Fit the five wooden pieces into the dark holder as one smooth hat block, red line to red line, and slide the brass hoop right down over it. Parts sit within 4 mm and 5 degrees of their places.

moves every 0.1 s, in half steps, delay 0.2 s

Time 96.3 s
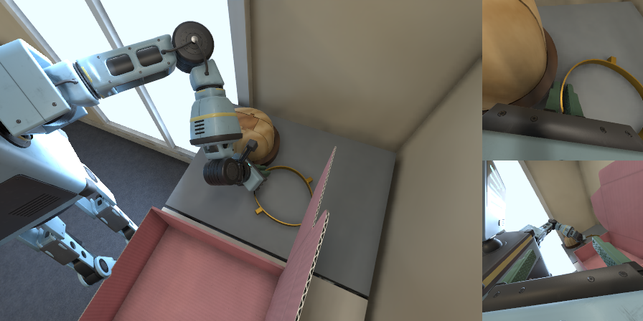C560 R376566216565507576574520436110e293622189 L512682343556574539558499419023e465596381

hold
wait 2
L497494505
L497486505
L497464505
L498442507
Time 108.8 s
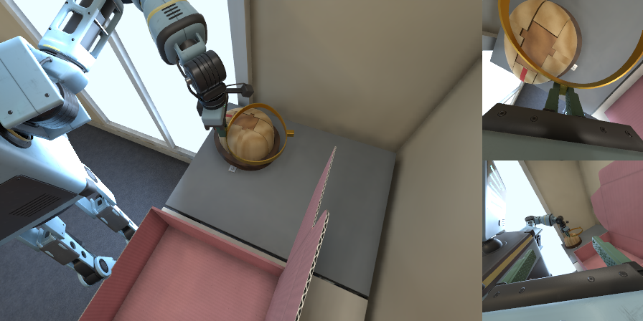C560 R376566216564507576574520436110e293622189 L479646356507600501502501400014e429565409

L496496485499454498500
L500496485499454498500
L502496487499454498500
L505496488499454498500
L509494489499454498500
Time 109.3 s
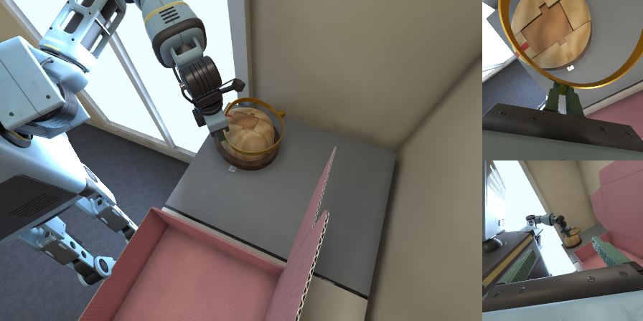C560 R376566216565507576574520436110e293622189 L478645352506600503545500411014e433564407

L512494490501454498500e516508491
L513496494501454498500
L515498496499456498500
L515500500499462498500
L515506500502468499500
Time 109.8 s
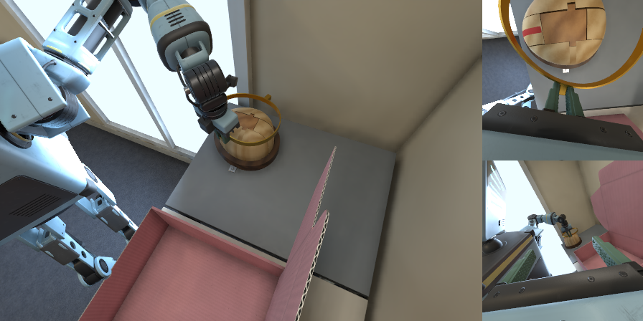C560 R376566216565507576574520436110e293622189 L482644349505600504579499439014e437565405

L510512499502476499500
L509516502501484498500
L505518503501490498500
L500516500
L500512500
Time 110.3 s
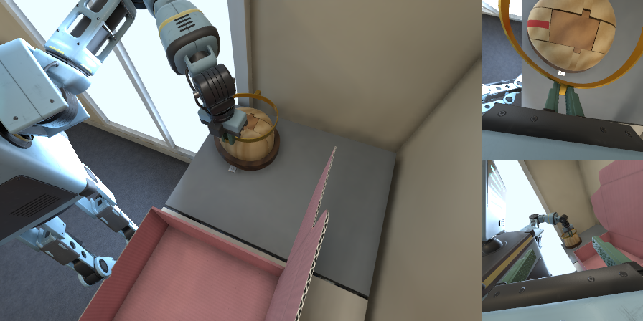C560 R376566216565507576574520436110e293622189 L485648350504600505590498457014e440566403

L500506500
hold
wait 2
L500500500
hold
hold
